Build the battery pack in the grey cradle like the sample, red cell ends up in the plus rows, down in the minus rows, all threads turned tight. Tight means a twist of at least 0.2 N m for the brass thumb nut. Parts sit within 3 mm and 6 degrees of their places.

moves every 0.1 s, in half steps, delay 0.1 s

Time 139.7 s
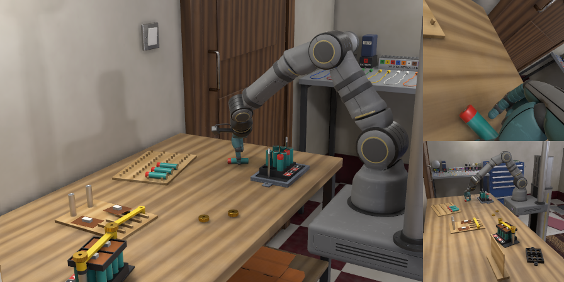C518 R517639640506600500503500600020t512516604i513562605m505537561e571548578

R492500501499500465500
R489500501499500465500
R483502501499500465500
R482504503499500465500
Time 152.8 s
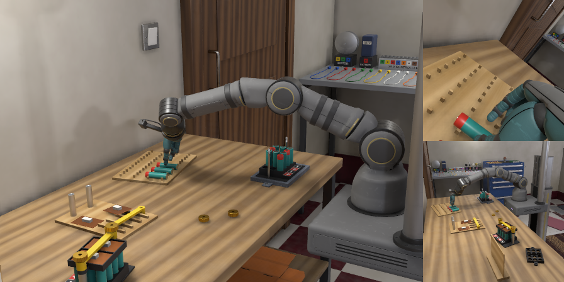C518 R464634626476597508531500595012t513522604i513557605m505537562e544575576

R499516502
hold
hold
hold
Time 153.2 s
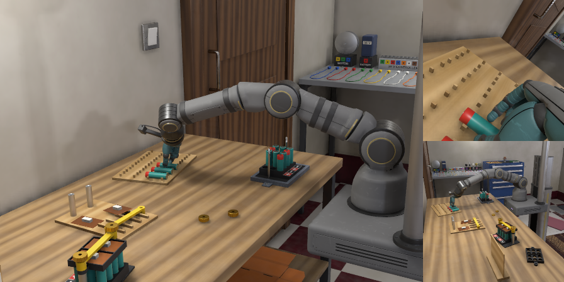C518 R464638626475597508531500595012t513522604i513557605m505537562e543577576

Rt499503500i500498500
Rt499505500i500496500
hold
Rt500505500i500496500
Rt500499500i500496500
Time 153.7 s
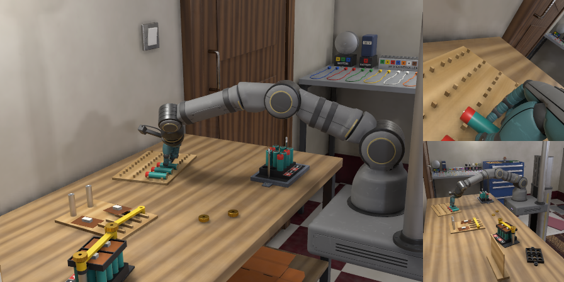C518 R463638626475597508531500595008t512525605i513554605m505537562e543577576

Rt500501499i500499500
Rt501506498i501497499m500500499
Rt501511497i501493498m500500497
R503496503t501513497i501491497
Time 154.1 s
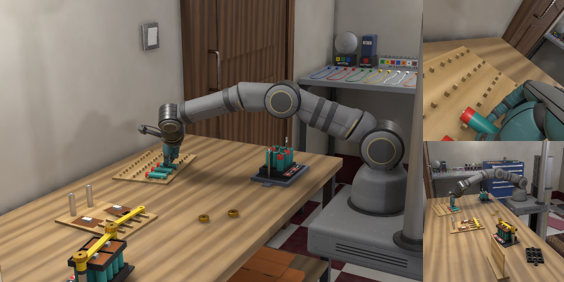C518 R464638626475597508531500595007t513525604i513552605m505537562e543577576

R507478504500498500500i501491497m500500497
R520456507500496500500m500500497
R555442516500492500500
R595446525500486500500t501510497i502490497m500500497
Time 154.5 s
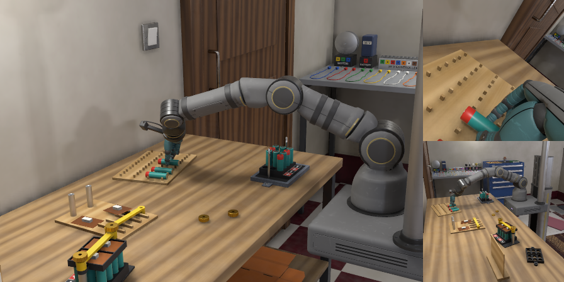C518 R465633627475597508530500595005t513527604i513553605m505537558e545574576

R630458534500482500500e608372504
R647472536500478500500
R654490537498478499500m500500498
R654506537498478499500
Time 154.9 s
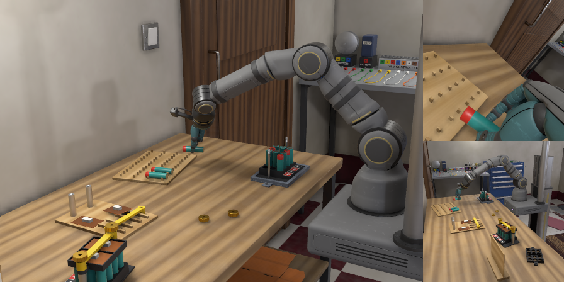C518 R483627632474596506521500598005t513527604i513553605m505537556e561554576

R645526534498478499500
R631540532498480499500m500500498
R601550525500486497500
R568552517500492497500
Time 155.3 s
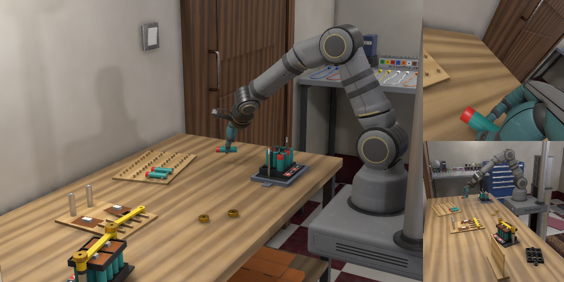C518 R511631638473596502506500600005t513527604i514553605m505537554e577543573

R535548509498496499500
R514540502498498499500
R504524501
hold
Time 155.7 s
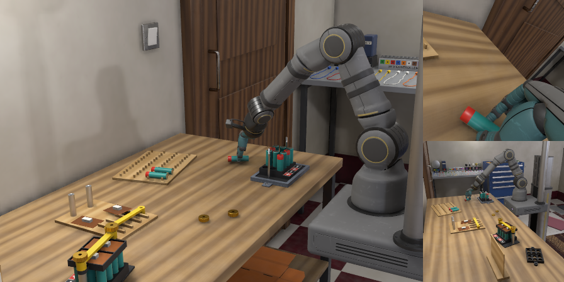C518 R518639640474597501503500600005t513527604i514553605m505537553e578543574

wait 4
R497500500
hold
hold
hold
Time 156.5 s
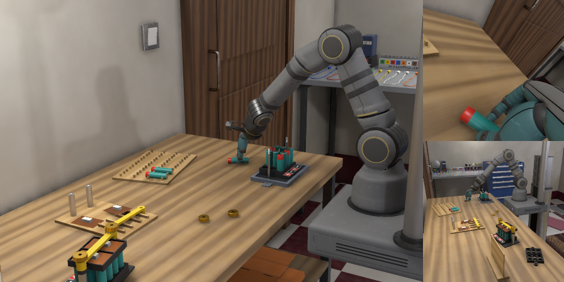C518 R518639640474597501503500600005t513527604i514553605m505537553e577544575

Rt501507498i500492498m500501500
Rt500503499i500497499m500501500
Rt500499500i500501500m500499500
Rt500499500i501501500m500499500
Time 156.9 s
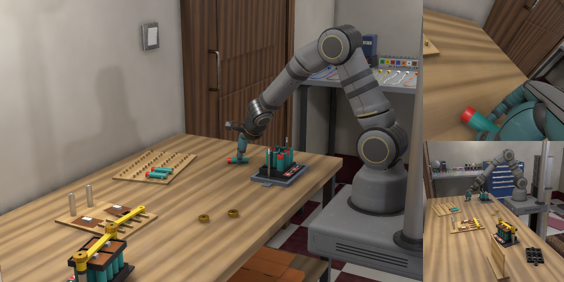C518 R517640639474597501503500600007t512526604i513553605m505538553e577544575

R499500502500500494500t500498500i501502500
R499498502501500487500t500498500i500502500
R497498503500500479500t500494500i500506500m500500502
R496496502500500473500t500492500i499507500m500500505
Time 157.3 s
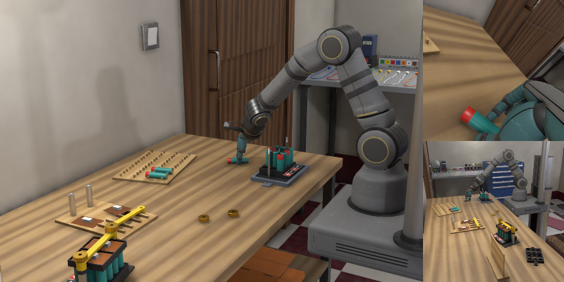C518 R518639640479598501503500600010t512524604i514556605m505537553e577544575

R496496502498500469500m500500507
R496496502498500466500
R496496502499500465500m500500504
R494496500498500463500m500500503
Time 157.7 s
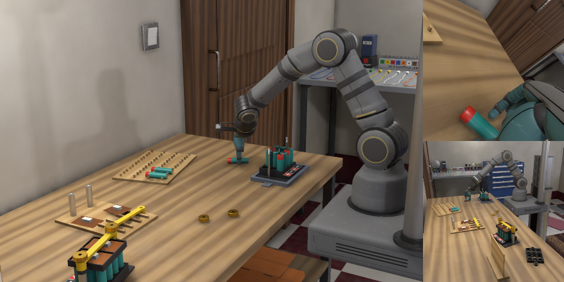C518 R517639640497600500503500600020t512517604i513562605m505537560e574546577

R494498500499500465500
R494498500499500465500
R492500501499500465500
R487500499499500465500
